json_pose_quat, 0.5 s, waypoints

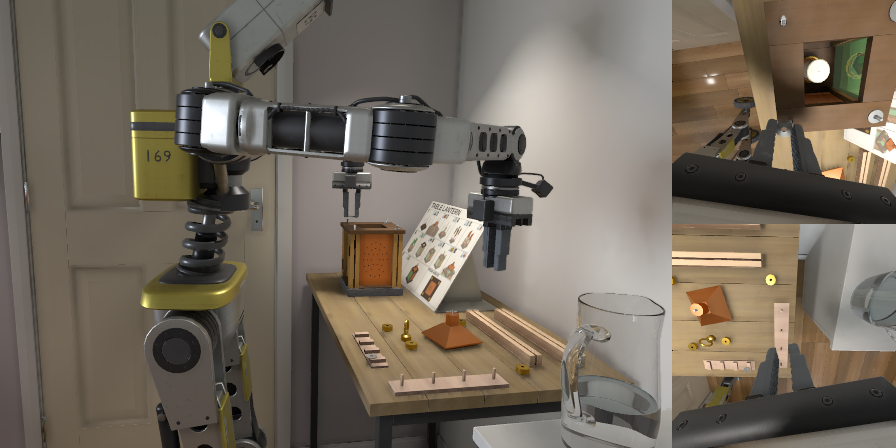R 535 -138 1015, 0 0 -100, 38 -92 0, 16. L 317 437 1030, 0 -1 -100, 98 -21 0, 20. Base. Camera 219 -959 1199, 4 99 -14, 100 -4 2
{"right": {"position": [0.535, -0.138, 1.015], "rotation": [0.002, -0.981, -0.196, 0.000], "gripper": 0.016}, "left": {"position": [0.317, 0.437, 1.030], "rotation": [0.003, 0.776, 0.630, -0.002], "gripper": 0.020}, "base": [0.000, 0.000, 0.000]}

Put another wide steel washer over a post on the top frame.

{"right": {"position": [0.535, -0.137, 1.015]}, "left": {"position": [0.315, 0.543, 1.038], "rotation": [0.001, 0.686, 0.727, -0.001], "gripper": 0.015}}
